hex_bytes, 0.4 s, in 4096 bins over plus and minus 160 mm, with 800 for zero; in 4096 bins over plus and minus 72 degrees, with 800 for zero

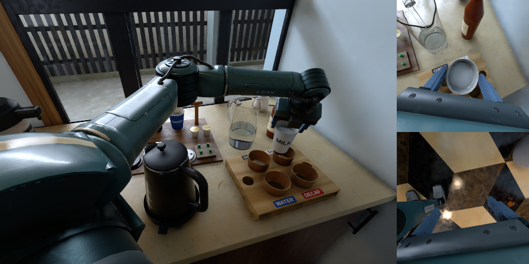R 302 933 -293, 1 100 -1, 73 -1 -68, 110. L 289 349 500, 16 87 47, 95 0 -32, 74. Base. Head 44 37. Camera 1421, 0 60 80, 100 0 0

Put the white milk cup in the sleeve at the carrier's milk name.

80080080080080080000081B90BA42800800800599800800800800800
